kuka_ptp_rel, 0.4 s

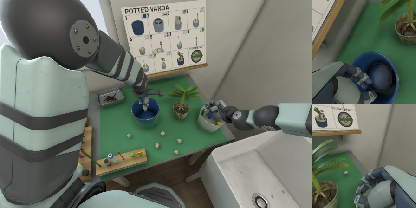R joints 136 29 23 123 9 26 22, 531 -124 964, 20 62 -76, 92 -39 -8, 14, tips 13 29 102, 19 58 105, 5 53 104, -8 34 55. L joints 148 -7 6 114 5 -18 23, 473 163 952, -34 -9 -94, -90 -27 35, 14, tips 13 -26 104, 20 -52 106, 6 -53 105, -8 -34 56. Torso joints 718. Base. Head 15 51. Camera 128 18 1445, 60 16 -78, 25 -97 0

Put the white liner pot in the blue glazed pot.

R: PTP_REL {A1 0.20, A2 4.98, A3 -5.11, A4 -4.03, A5 -10.40, A6 -9.91, A7 -23.99}
R: GRIP(23.5)
R: SET_thumb({thumb_x -0.7, thumb_y -4.2, thumb_z 1.1})
R: SET_middle({middle_x 0.1, middle_y 2.5, middle_z 0.5})
L: GRIP(13.9)
